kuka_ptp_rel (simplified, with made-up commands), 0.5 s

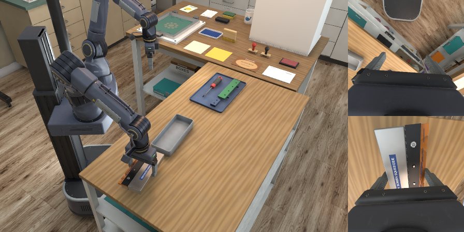R joints 67 20 27 93 -29 58 -91, 338 -545 68, 0 0 -100, -88 47 0, 97. L joints -33 18 0 104 -18 70 41, 371 66 189, 0 0 -100, 0 100 0, 110. Torso joints 508. Camera 418 -1285 996, 4 75 -66, 100 -5 1

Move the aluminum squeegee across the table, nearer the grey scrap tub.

R: PTP_REL {A1 5.96, A2 -8.24, A3 -2.10, A4 17.27, A5 3.02, A6 -12.18, A7 -2.36}
R: GRIP(87.0)
L: PTP_REL {A1 0.00, A2 0.17, A3 0.00, A4 -0.15, A5 0.00, A6 0.02, A7 0.00}
